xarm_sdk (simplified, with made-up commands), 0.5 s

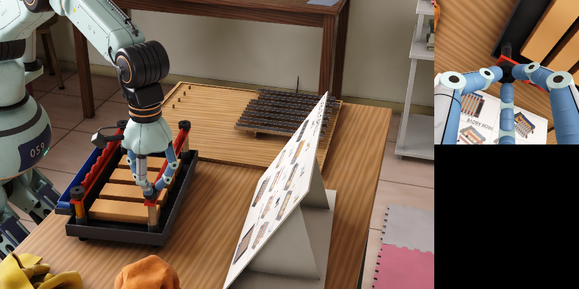R 541 -325 927, 0 0 -100, -14 99 0, 16, tips 0 -14 145, 15 8 145, -14 9 146. Base. Camera 1010 -1247 1585, -30 82 -48, 94 33 -1
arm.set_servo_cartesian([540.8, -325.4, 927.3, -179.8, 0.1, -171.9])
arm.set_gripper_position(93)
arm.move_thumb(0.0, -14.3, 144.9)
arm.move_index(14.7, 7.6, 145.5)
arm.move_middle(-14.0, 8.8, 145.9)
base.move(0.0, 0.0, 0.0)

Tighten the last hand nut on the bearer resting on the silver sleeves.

arm.set_servo_cartesian([540.9, -326.4, 925.4, -179.8, 0.2, -236.1])
arm.set_gripper_position(4)
arm.move_thumb(0.0, -8.7, 142.2)
arm.move_index(4.3, 2.1, 140.2)
arm.move_middle(-2.2, 1.4, 139.6)
base.move(0.0, -0.2, 0.0)
